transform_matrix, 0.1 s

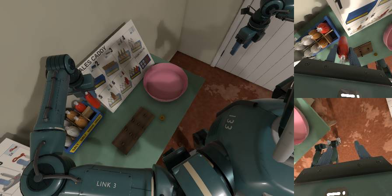R 366 -333 231, 1 0 -100, 0 -100 0, 70. L 507 377 217, 0 -1 -100, -30 -96 1, 34. Base. Camera 121 276 762, 41 -18 -89, -49 -87 -5
right matrix: 1.000 0.001 0.009 0.366 0.001 -1.000 0.003 -0.333 0.009 -0.003 -1.000 0.231; gripper: 0.070
left matrix: 0.955 -0.296 0.000 0.507 -0.296 -0.955 -0.009 0.377 0.003 0.009 -1.000 0.217; gripper: 0.034
base: 0.000 0.000 0.000

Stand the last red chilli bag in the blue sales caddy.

right matrix: 1.000 0.001 0.008 0.367 0.001 -1.000 0.003 -0.333 0.008 -0.003 -1.000 0.231
left matrix: 0.955 -0.295 0.001 0.508 -0.295 -0.955 -0.005 0.420 0.002 0.005 -1.000 0.200; gripper: 0.031
